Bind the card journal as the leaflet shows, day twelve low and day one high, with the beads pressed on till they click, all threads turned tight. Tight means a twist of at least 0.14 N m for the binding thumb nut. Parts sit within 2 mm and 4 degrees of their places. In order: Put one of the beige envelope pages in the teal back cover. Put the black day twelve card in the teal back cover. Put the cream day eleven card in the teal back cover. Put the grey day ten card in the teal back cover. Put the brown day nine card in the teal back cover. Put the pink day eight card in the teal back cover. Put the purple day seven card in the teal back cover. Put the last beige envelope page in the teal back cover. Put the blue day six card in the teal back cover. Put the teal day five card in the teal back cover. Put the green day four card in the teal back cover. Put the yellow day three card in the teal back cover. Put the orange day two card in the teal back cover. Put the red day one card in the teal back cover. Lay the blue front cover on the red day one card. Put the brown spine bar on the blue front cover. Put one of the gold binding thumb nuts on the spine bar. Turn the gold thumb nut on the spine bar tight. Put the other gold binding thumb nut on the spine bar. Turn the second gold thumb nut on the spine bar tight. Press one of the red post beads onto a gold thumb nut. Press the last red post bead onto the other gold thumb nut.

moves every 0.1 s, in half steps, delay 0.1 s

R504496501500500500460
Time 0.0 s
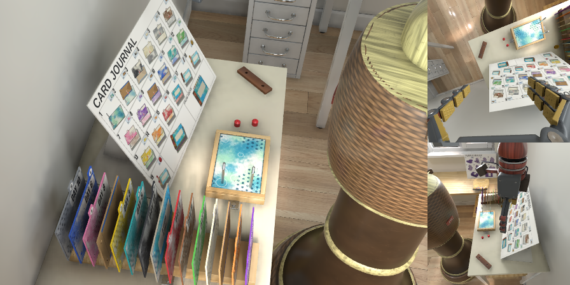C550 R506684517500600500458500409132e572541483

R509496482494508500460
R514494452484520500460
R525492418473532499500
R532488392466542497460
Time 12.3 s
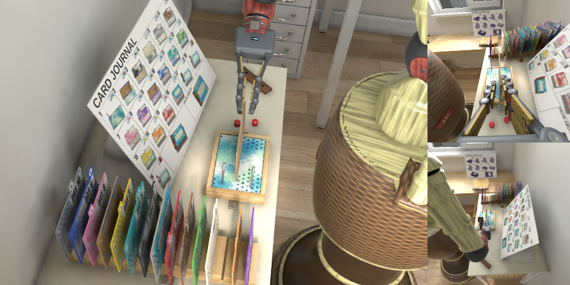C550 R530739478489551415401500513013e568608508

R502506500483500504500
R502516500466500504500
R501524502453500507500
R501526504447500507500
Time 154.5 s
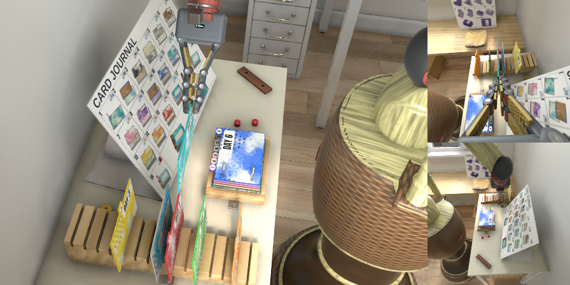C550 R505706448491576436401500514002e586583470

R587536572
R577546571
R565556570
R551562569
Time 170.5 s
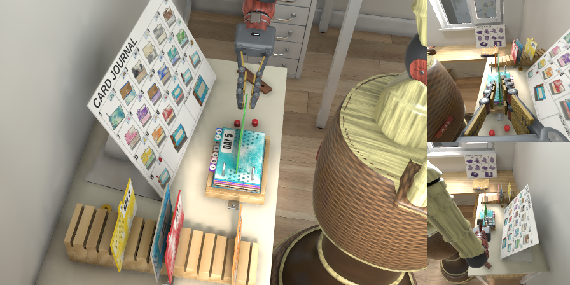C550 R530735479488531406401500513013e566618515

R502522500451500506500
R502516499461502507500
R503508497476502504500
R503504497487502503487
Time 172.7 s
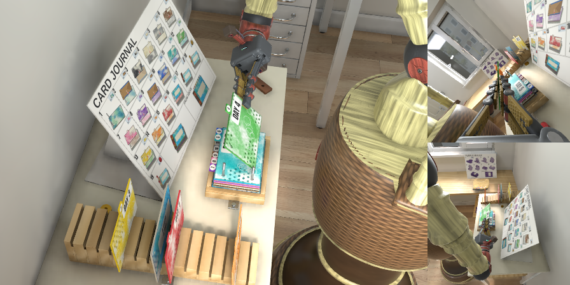C550 R529737479486509401442580515002e560630524

R497492497498510413500
R497496489497510431500
R497500481498508452500
R498504475501504473500
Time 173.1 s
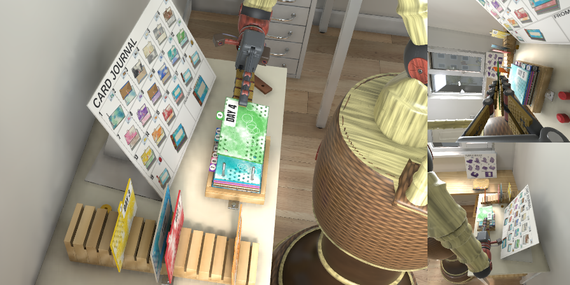C550 R528736478486514402494599515002e559627522

R498504477
R500500485
R501498494
hold
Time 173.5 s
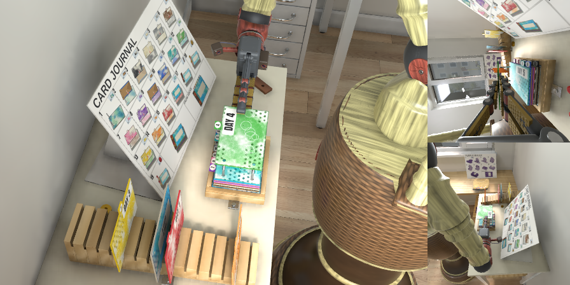C550 R527737474487516402502599516002e558626520

hold
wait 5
R500502498
R501506496
R503510497498498500500
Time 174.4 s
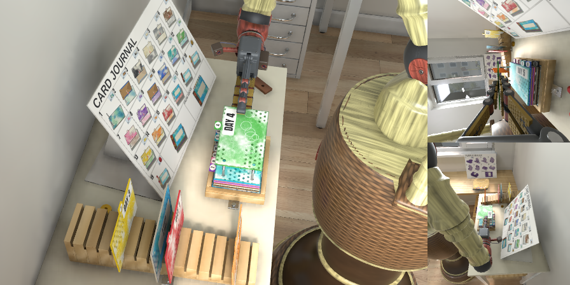C550 R527738474487516402502599516002e557627521

R502512499
R502514500500500500500
R502512499
R502506499
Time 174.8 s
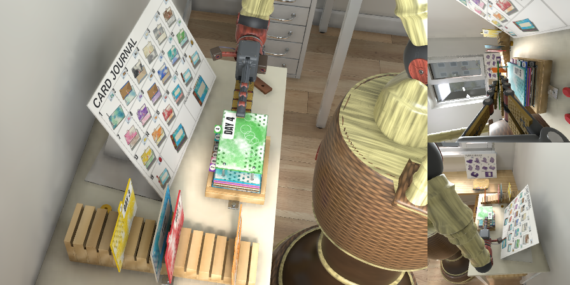C550 R527741474487515402502599515002e556630522

hold
hold
hold
R500516498
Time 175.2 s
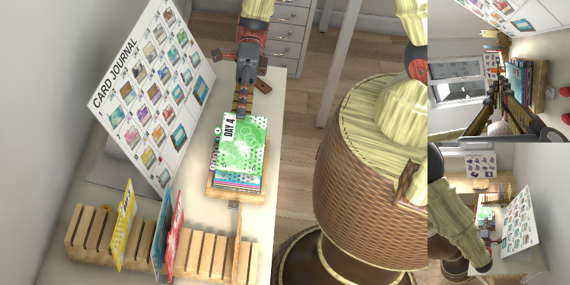C550 R527742474487515402502599515002e556630522

R500534498
R502534499
R502524499500500500510
R502512499502500500507
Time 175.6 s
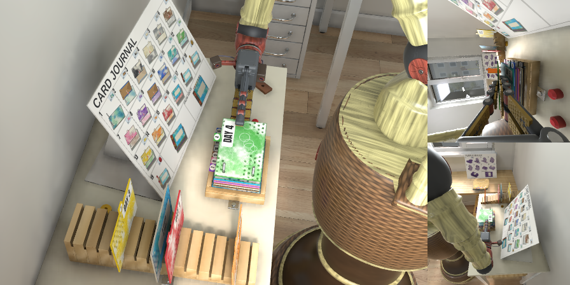C550 R527748474487515402502599514002e554637524

hold
hold
hold
hold
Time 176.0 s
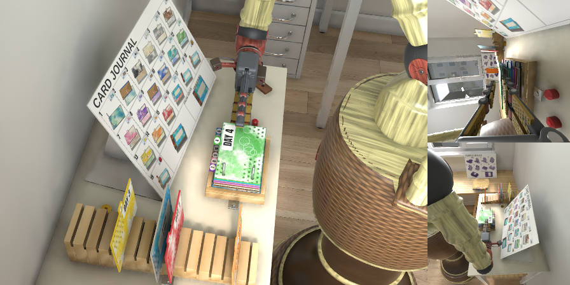C550 R527749474487515402502599515013e554637524

hold
hold
R503496511
R506496526
R506496541
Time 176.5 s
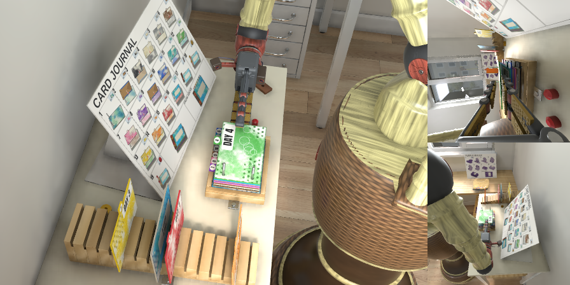C550 R528749475487515402502599515013e555637525

R504494542
R489484512503500503500
R468472473510498509500
R447460441520492520500
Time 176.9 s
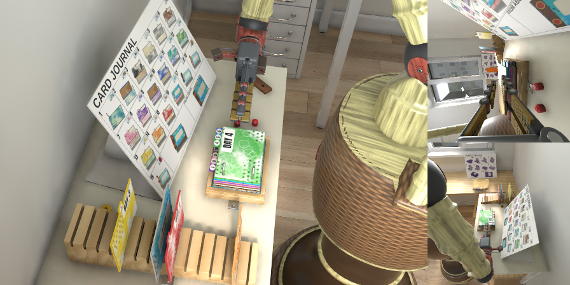C550 R526747481487517402500599517013e555634524

R436454426529488530500
R432452421537484540500
R429450422542478546500
R429452424545472549500
